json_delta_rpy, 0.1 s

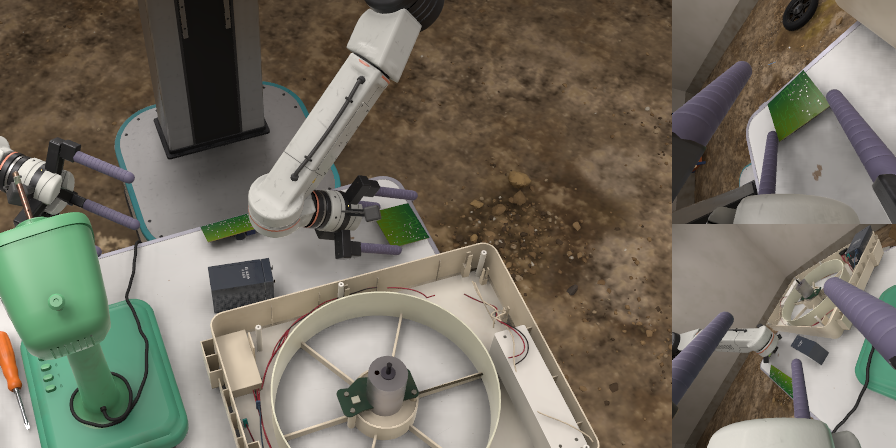R 620 -313 235, 70 71 -7, 72 -70 1, 116. L 625 139 39, 2 87 -50, 86 -27 -43, 98. Camera 1512 -353 1353, -55 24 -80, 36 93 3

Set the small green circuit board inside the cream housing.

{"right": {"position": {"x": 0.4, "y": 0.0, "z": -0.2}}, "left": {"position": {"x": 0.1, "y": 0.0, "z": 18.7}, "grip": 0.78}}
